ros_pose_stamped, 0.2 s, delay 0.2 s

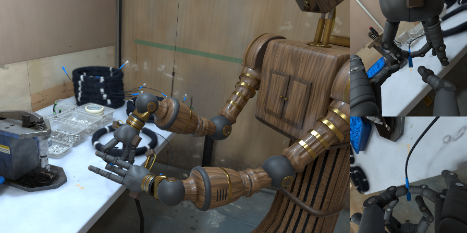R 753 -114 855, 56 11 -82, -77 -30 -57, 0, tips 0 -11 129, 23 77 145, 0 7 130, -23 84 143. L 745 -69 854, 42 -89 -17, -73 -22 -64, 39, tips 0 30 144, 23 -100 131, 0 -28 146, -23 -100 131. Camera 964 752 1381, -42 -83 -36, -90 42 7
right_pose: {position: {x: 0.7529, y: -0.1142, z: 0.8548}, orientation: {x: -0.778, y: 0.552, z: -0.208, w: 0.216}}
right_gripper: {position: 0.0002}
right_thumb: {thumb_x: 0.0000, thumb_y: -0.0107, thumb_z: 0.1285}
right_index: {index_x: 0.0230, index_y: 0.0773, index_z: 0.1449}
right_middle: {middle_x: 0.0000, middle_y: 0.0071, middle_z: 0.1301}
right_ring: {ring_x: -0.0230, ring_y: 0.0840, ring_z: 0.1431}
left_pose: {position: {x: 0.7452, y: -0.0693, z: 0.8541}, orientation: {x: 0.462, y: -0.608, z: 0.631, w: 0.137}}
left_gripper: {position: 0.0394}
left_thumb: {thumb_x: 0.0000, thumb_y: 0.0296, thumb_z: 0.1445}
left_index: {index_x: 0.0230, index_y: -0.1001, index_z: 0.1314}
left_middle: {middle_x: 0.0000, middle_y: -0.0275, middle_z: 0.1463}
left_ring: {ring_x: -0.0230, ring_y: -0.1004, ring_z: 0.1312}

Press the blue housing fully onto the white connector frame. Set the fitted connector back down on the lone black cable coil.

right_pose: {position: {x: 0.7075, y: -0.1595, z: 0.8659}, orientation: {x: -0.835, y: 0.462, z: -0.234, w: 0.187}}
right_gripper: {position: 0.0000}
right_thumb: {thumb_x: 0.0000, thumb_y: -0.0047, thumb_z: 0.1243}
right_index: {index_x: 0.0230, index_y: 0.0774, index_z: 0.1448}
right_middle: {middle_x: 0.0000, middle_y: -0.0029, middle_z: 0.1237}
right_ring: {ring_x: -0.0230, ring_y: 0.0889, ring_z: 0.1401}
left_pose: {position: {x: 0.7393, y: -0.0211, z: 0.8531}, orientation: {x: 0.453, y: -0.624, z: 0.629, w: 0.102}}
left_gripper: {position: 0.0398}
left_thumb: {thumb_x: 0.0000, thumb_y: 0.0291, thumb_z: 0.1444}
left_index: {index_x: 0.0230, index_y: -0.1038, index_z: 0.1278}
left_middle: {middle_x: 0.0000, middle_y: -0.0274, middle_z: 0.1462}
left_ring: {ring_x: -0.0230, ring_y: -0.1030, ring_z: 0.1284}
